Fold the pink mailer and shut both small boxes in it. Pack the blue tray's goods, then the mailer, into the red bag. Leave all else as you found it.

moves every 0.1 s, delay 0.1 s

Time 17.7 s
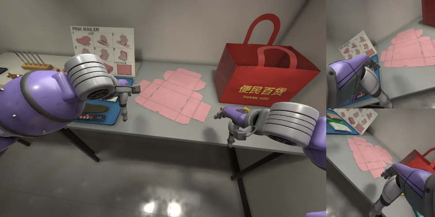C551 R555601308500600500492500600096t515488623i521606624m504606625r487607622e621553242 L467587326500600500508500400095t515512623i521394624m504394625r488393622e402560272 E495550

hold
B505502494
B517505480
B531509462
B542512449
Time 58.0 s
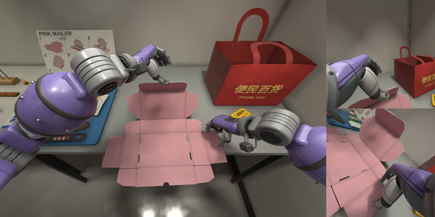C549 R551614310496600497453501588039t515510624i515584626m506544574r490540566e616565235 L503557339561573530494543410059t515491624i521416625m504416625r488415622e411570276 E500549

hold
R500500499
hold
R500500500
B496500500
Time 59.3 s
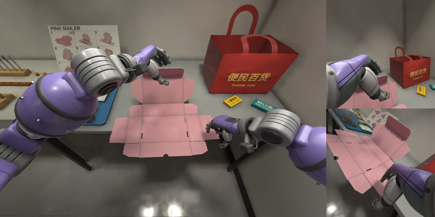C549 R552614310496600497453501588039t515509624i515584626m506544574r490540566e616565237 L503557339561573531494543410059t515491624i521416625m504416625r488415622e411571278 E500549

hold
hold
hold
hold
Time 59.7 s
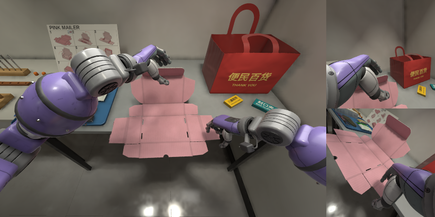C549 R552614310496600497453501588039t515509624i515584626m506544574r490540566e616565235 L503558339561573530494543410059t515491624i521416625m504416625r488415622e411570276 E500549

hold
hold
hold
R499492504501498501500t500497500i500504499 L494493499500502503500t500502500i500498500m500498500r500498500
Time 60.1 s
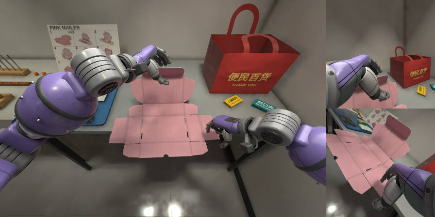C549 R552614310496600497453501588039t515509624i515584626m506544574r490540566e616565235 L503558339561573530494543410059t515491624i521416625m504416625r488415622e411570276 E500549

R497484510503496501500t500491500i500509499 L487491498501504506500t500508500i500492500m500492500r500492500
R496483514504496501500t499486501i500514500 L479508498501506508500t500513500i500487500m500487500r500487500
R496488515504495502500t500484500i500516500 L474529497501508510500t500516500i500486500m500484500r500485500
R495494519505493503500t500487498i500512498 L471539497501509512500t500514499i500490500m500486500r500487500
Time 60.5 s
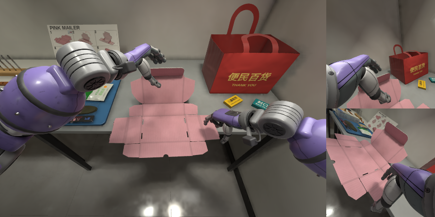C549 R550608314494600501449496586058t515497625i515597626m506544574r490540566e616564237 L496559338556579527483543411081t515501624i521405626m504405625r488404622e406566275 E500549

R494500522506492503500i501506498 L471540497501509512500i500493499r500492500
R494502524506492503500t500497499 L471539497500509512500i500496499
R493503524506491504500 L471540496500509513500
R494503524507491503500 L471540497501509512500
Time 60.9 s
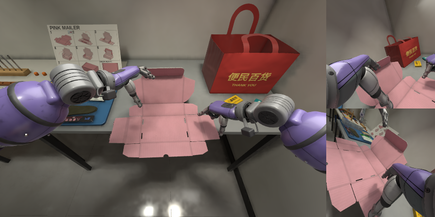C549 R548608324489599508439487578070t515488623i515602625m506544574r490540566e613567242 L483577337543587522463539416095t515512623i521395625m504394625r488394622e394563264 E500549

R495503521507492503500 L472540496501509512500e485488485
R495505509505494503500 L471539496501509512500e487488488
R497507496503496502500 L471539497501509513500e490491490
R499508487502497501500 L471540496501508513500e493493492
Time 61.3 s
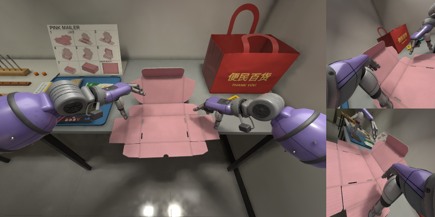C549 R545610331484598515432478570070t515488623i516601625m506544574r490540566e610570246 L470595335530594519446532423095t515512623i521395624m504394625r488394622e387558258 E500549

R500508483502497501500 L473539493501508512500e494495491
R500510478 L482532480500506508500
R500511475 L492524466500503504500
R501513480 L498519459
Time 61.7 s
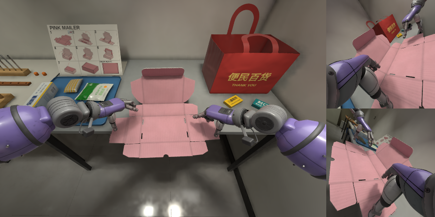C549 R545614323482597516430476567070t515488623i516601625m506544574r490540566e612569239 L460610329517597517434525429095t515512623i521395624m504394625r488394622e384556253 E500549

R501514487500500500500 L501519460
R500515494 L501520476
R500515497 L501522491
R500509499 L500515499
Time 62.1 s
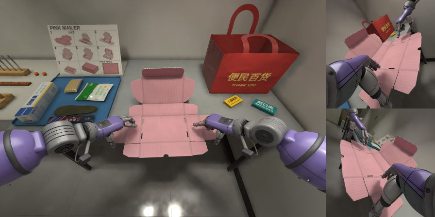C549 R545620318482597517430476567070t515488623i516601625m506544574r490540566e614569235 L460619315517597518434525429095t515512623i521395624m504394625r488394622e381557244 E500549

hold
R500500500
hold
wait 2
R500500506 L500500506
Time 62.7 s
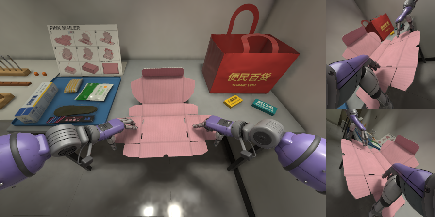C549 R545622317482597516430476567070t515488623i516601625m506544574r490540566e613570234 L460622315517597517434524429095t515512623i521395624m504394625r488394622e381558243 E500549

R500500511 L500500511
R499500510 L499500512500501500500
R498500507500501500500 L499499510
R499500505 L499499509500501500500
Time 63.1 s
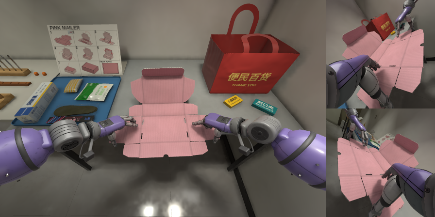C549 R545622321482597516430476567070t515488623i516601625m506544574r490540566e612571237 L459622319517597517433524430095t515512623i521395624m504394625r488394622e382559246 E500549

R499500504500501500500 L499500509500502501500
R498500505500502500500 L498500509
R498500505 L498500509500501500500
R499500505500501500500 L499500508
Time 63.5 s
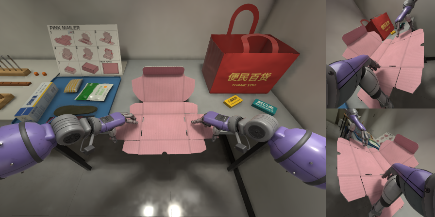C549 R544622323483597517431476569070t515488623i516601625m506544574r490540566e610573238 L459622323517597517431524431095t515512623i521395624m504394625r488394622e383558249 E500549

R499500503500501500500 L499500507500501500500
R499500497 L499500500
R499497492 L499497494501501500500
R500486493 L499486493
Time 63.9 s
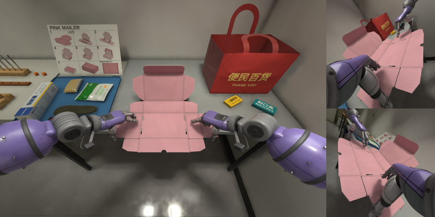C549 R544621323483597517432476569070t515488623i516601625m506544574r490540566e610573238 L458621324517597516431524432095t515512623i521395624m504394625r488394622e384558250 E500549

R500476497 L500476497500500500500
R500482500 L500483500
hold
R500500500500501500500
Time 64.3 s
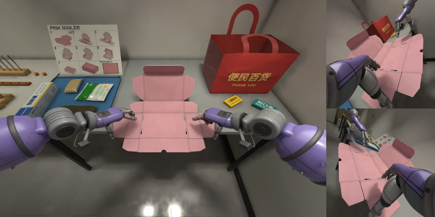C549 R544614322483597517432476569070t515488623i516601625m506544574r490540566e612570238 L458615323517597517430524432095t515512623i521395624m504394625r488394622e382555249 E500549

L500500500
hold
hold
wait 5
R488501506499493498500t500505501i499500500 L510501491501496494500t500495501i500501500m500501500r500501500
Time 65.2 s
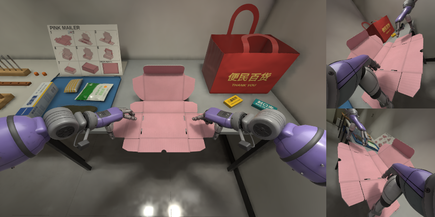C549 R544614322483597517433476570070t515488623i516601625m506544574r490540566e612570238 L458615323517597517430524432095t515512623i521395624m504394625r488394622e382555249 E500549

R476503511498486495500 L521502482503491489500t500488501i500506501m500507500r500506500
R470503513497483494500 L525502478504490487500t500484501i500511501m500512500r500511500
R470502513497482494500 L525502478504490486500t500487500i500508499m500512500r500511500
R470502513498483495500 L525502478504489486500t500494500i500506499m500512500r500511500
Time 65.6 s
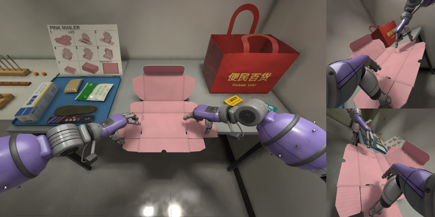C549 R534616326487599511419483556065t515493624i515601625m506544574r490540566e606574248 L467615316530593523443537426078t515498624i521406627m504403625r488402622e382561242 E500549

R470503512498483495500 L525502477504489486500t500495500i500507499m500510500r500511500
R471503512497483495500 L524502478504490487500i500504500m500505500r500504500
R471503512497484494500 L524504479503490487500i500504500m500503500r500504500
R470503512498483494500 L521511482503490488500t500497500i500501500m500501500
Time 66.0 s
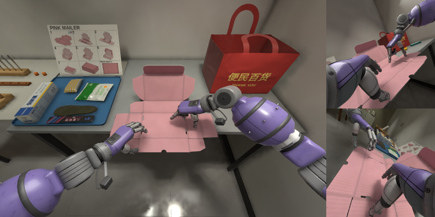C549 R521617332493600504406492533065t515493624i515601625m506544574r490540566e594577264 L479615307544583534465550421063t515492624i521413625m504414625r488413622e390579225 E500549

R472504512498484495500 L517517487503492491500t500492500i500503500m500502500
R480509509498489496500 L510522495502496495500t500499500i501500500m500501500
R488515505499494498500 L504522504t500502500i500502500
R495517502500497499500 L501512515i500501500
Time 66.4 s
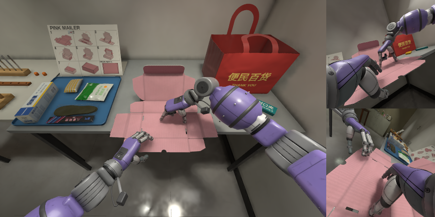C549 R511620336499600500401499513065t515493624i515601625m506544574r490540566e580575276 L485623303550577541479556420057t515488624i521414625m504415625r488415622e406591208 E500549

R499516500 L500500522499500500500
R501512500 L500486517498501500500e485494530
Rt499502501i501500500 L501475510497503501500e477486530
L502470511495505502500t499498500e475481537
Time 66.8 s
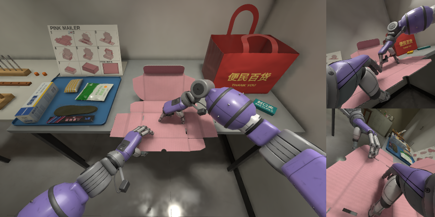C549 R510623337500600501401500511067t516491623i514601625m506544574r490540566e577576278 L485621310550577539478555419062t516493624i521415625m504415625r488415622e405592217 E500549

L502471516494506502500
Rt498503501i501500500 L503476522492507502500t500494501
L503480528491508503500t500493501
L502488531491508504500t501492501
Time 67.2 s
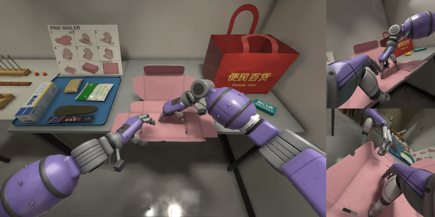C549 R510623337500600501401500511066t516491624i515602625m506544574r490540566e577576278 L486611317550582526469546417065t514496624i521415625m504415625r488415622e396583235 E500549

Rt497503501 L502496532491507504500t501490500
L501503531493505503500t501488500
Ri502499501 L501509528496504502500t500487500
L501513520498502501500
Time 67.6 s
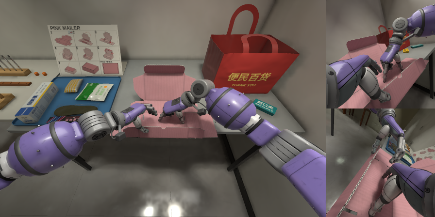C549 R510623337500600501401500512066t516492624i514602625m506544574r490540566e577576278 L487610329548587512459534415063t517494625i521415625m504415625r488415622e395574255 E500549

Ri503499501 L501515513t498488499
L500517510
Rt498504501 L500520509t496488499
Rt498504501 L502519507
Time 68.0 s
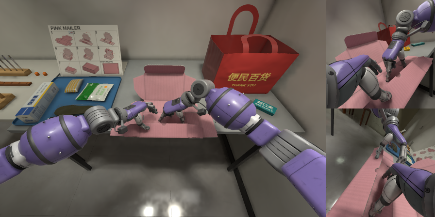C549 R510623338500600501401500512066t515491624i514601625m506544574r490540566e577576278 L487614334547588510458532415063t521494624i521415625m504415625r488415622e397572261 E500549

L502516504t491486500
L502508500t490485500
Rt498504501i503499501 L502500497t489484500
Rt498505501 L502492495t488485500
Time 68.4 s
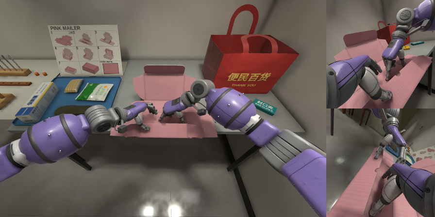C549 R510623337500600501401500512066t515492624i515601625m506544574r490540566e577576278 L487614333547588508457530415061t522492624i521415625m504415625r488415622e397572261 E500549

Rt498505501 L501486491504499498500t487486499
L499488479506497497500t490490499
L498492467508495497500t494496499
R502511498 L498494461509493497500t497501500
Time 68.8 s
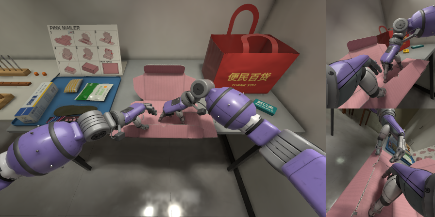C549 R510623337500600501401500512066t516492624i515602625m506544574r490540566e577576278 L487609325548586515461537415048t509479624i521415625m504415625r488415622e395574254 E500549

L496492463509493496500t498504500
Ri502498501 L488483481504495497500t504508501
Rt497506501 L480476501497497498500t507509501
L476484514490497498500t507508501e480468514
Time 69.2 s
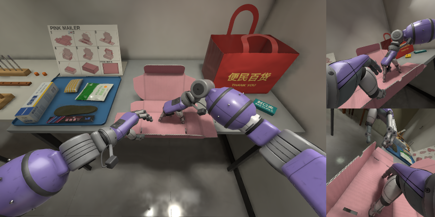C549 R510623337500600501401500512066t515492624i515602625m506544574r490540566e577576278 L483603315550582526470545416054t510485624i521415625m504415625r488415622e392578237 E500549

L475496520486496497500
Ri502498501 L474502522484495496500t501502500
L474503522484495496500
Rt497507501 L474503522485495497500
